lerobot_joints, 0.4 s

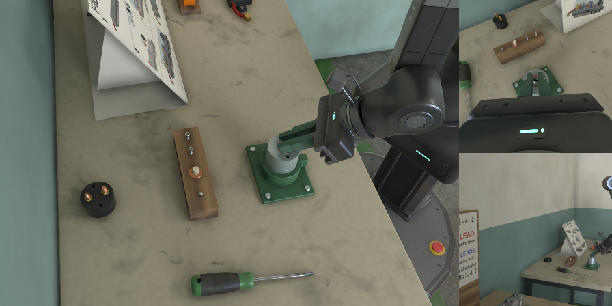R joints 5 44 141 -134 52 4, 390 -109 94, 44 -61 -66, -81 -59 0, 11. Torso joints 475. Camera 803 160 731, -41 -41 -82, -74 67 4
{"j1.pos": 4.7, "j2.pos": 43.7, "j3.pos": 141.0, "j4.pos": -133.5, "j5.pos": 51.8, "j6.pos": 4.4, "grip.pos": 10, "t1.pos": 475.4}

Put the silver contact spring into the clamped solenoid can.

{"j1.pos": 4.2, "j2.pos": 44.1, "j3.pos": 141.0, "j4.pos": -133.1, "j5.pos": 52.4, "j6.pos": 4.4, "grip.pos": 24, "t1.pos": 475.4}
